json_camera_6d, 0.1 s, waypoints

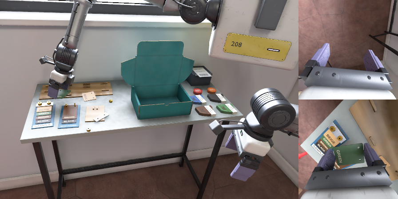R -393 -40 946, -40 78 48, 17 -45 87, 79. L 233 160 585, -24 80 55, 16 -53 84, 94. Base. Camera 1395, 8 -83 -54
{"right": {"position": [-0.393, -0.040, 0.946], "rotation": [-0.901, -0.431, -0.045, 0.173, -0.453, 0.874], "gripper": 0.079}, "left": {"position": [0.233, 0.160, 0.585], "rotation": [-0.959, -0.285, 0.003, 0.159, -0.526, 0.835], "gripper": 0.094}, "base": [0.000, 0.000, 0.000]}

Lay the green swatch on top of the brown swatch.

{"right": {"position": [-0.347, 0.013, 0.926], "rotation": [-0.872, -0.262, -0.414, -0.219, -0.549, 0.807], "gripper": 0.067}, "left": {"position": [0.232, 0.159, 0.585], "rotation": [-0.958, -0.286, 0.002, 0.159, -0.526, 0.835], "gripper": 0.094}, "base": [0.000, 0.000, 0.000]}
